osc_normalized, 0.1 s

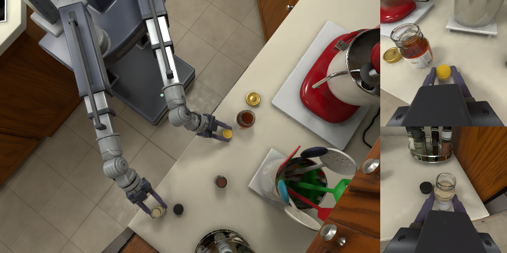R 652 -513 950, 80 -21 -57, -25 -97 -1, 43. L 689 -129 932, 69 32 -64, 42 -91 0, 38. Camera 650 -319 1887, -10 13 -99, 80 60 0

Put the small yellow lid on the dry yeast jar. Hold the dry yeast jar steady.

[0.002, 0.003, -0.005, 0.000, 0.000, 0.000, 0.19, 0.000, 0.000, 0.000, 0.000, 0.000, 0.000, 1.00]
